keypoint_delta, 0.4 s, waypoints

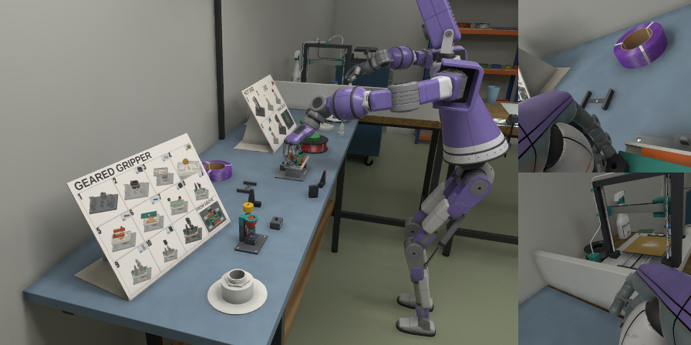R 457 431 2249, -71 71 -3, -4 0 100, 30, tips 16 16 107, 16 78 108, 6 44 74, -10 40 66. L 131 581 1482, 1 100 -1, 90 0 43, 0, tips 9 -54 119, 22 -59 124, 6 -58 127, -10 -43 56. Base. Camera 657, 0 39 92, 100 0 0

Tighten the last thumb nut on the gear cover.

R501500501500500501500500501t500500500i500500499m500500500r500500498 L503499508503500494490499515t510478486i498513494m499522487r500501501 B500500500
